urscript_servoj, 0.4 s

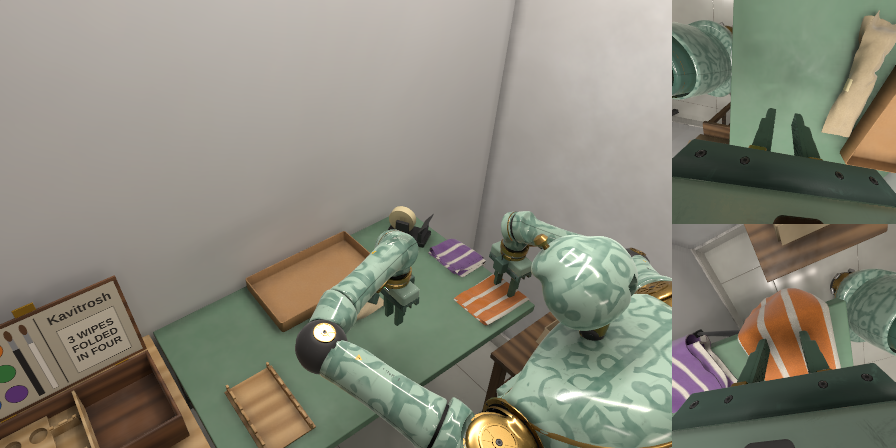R joints 60 49 -42 114 122 -140 20, 486 -276 14, 1 1 -100, -99 13 0, 43. L joints 117 27 -95 100 135 -106 16, 515 92 123, 0 -1 -100, 100 1 0, 24. Torso joints 199. Base. Camera -110 647 1087, 65 -42 -64, -57 -82 -4
servoj([1.0409, 0.8603, -0.7264, 1.9825, 2.1289, -2.4468, 0.3438]) # right
rq_move(155) # right
servoj([2.0453, 0.4758, -1.6664, 1.7399, 2.3484, -1.8553, 0.2822]) # left
rq_move(200) # left
set_torso([0.199])
set_base([0.000, 0.000, 0.0000])

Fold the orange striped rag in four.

servoj([1.0634, 0.8058, -0.7638, 1.9885, 2.1343, -2.4778, 0.4224]) # right
servoj([2.0445, 0.4750, -1.6665, 1.7382, 2.3481, -1.8554, 0.2814]) # left
set_base([0.000, 0.000, -0.0001])
